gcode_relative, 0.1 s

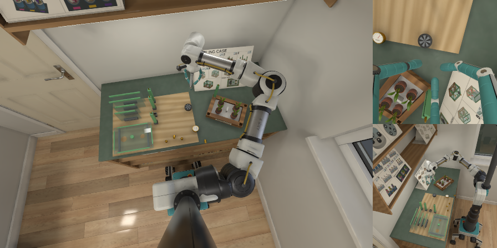R 617 -146 242, -2 1 -100, 94 -33 -2, 33, tips 0 -34 200, 16 9 199, -15 9 199. Base. Camera 56 -17 1031, 35 -6 -93, -17 -99 0

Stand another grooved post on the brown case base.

G91 G1 X-0.7 Y23.2 Z0.6 A-0.1 B-0.2 C1.3 S33.2
